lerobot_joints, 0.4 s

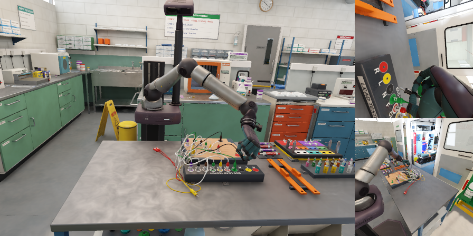R joints -36 60 23 60 100 -64 -127, 619 384 97, 22 -56 -80, 94 35 1, 1, tips 18 34 107, 20 55 109, 6 45 62, -10 43 56, -22 42 50. Torso joints 700. Base. Camera 1384 43 506, -95 8 -30, 7 100 5
{"j1.pos": -36.0, "j2.pos": 60.2, "j3.pos": 23.3, "j4.pos": 60.3, "j5.pos": 100.1, "j6.pos": -63.5, "j7.pos": -127.3, "grip.pos": 1, "thumb_x.pos": 18.0, "thumb_y.pos": 34.3, "thumb_z.pos": 106.6, "index_x.pos": 19.9, "index_y.pos": 54.6, "index_z.pos": 108.8, "middle_x.pos": 6.3, "middle_y.pos": 45.2, "middle_z.pos": 62.4, "ring_x.pos": -9.8, "ring_y.pos": 42.7, "ring_z.pos": 55.8, "little_x.pos": -22.1, "little_y.pos": 41.6, "little_z.pos": 50.3, "t1.pos": 699.6, "forward.pos": 0.0, "left.pos": 0.0, "turn_left.pos": 0.0}

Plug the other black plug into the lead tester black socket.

{"j1.pos": -40.8, "j2.pos": 62.9, "j3.pos": 18.3, "j4.pos": 60.9, "j5.pos": 93.8, "j6.pos": -65.9, "j7.pos": -129.6, "grip.pos": 0, "thumb_x.pos": 19.0, "thumb_y.pos": 43.2, "thumb_z.pos": 102.6, "index_x.pos": 20.6, "index_y.pos": 46.5, "index_z.pos": 103.6, "middle_x.pos": 6.3, "middle_y.pos": 45.0, "middle_z.pos": 62.2, "ring_x.pos": -10.0, "ring_y.pos": 42.3, "ring_z.pos": 56.0, "little_x.pos": -21.7, "little_y.pos": 41.3, "little_z.pos": 50.7, "t1.pos": 699.6, "forward.pos": 0.0, "left.pos": -0.1, "turn_left.pos": 0.0}
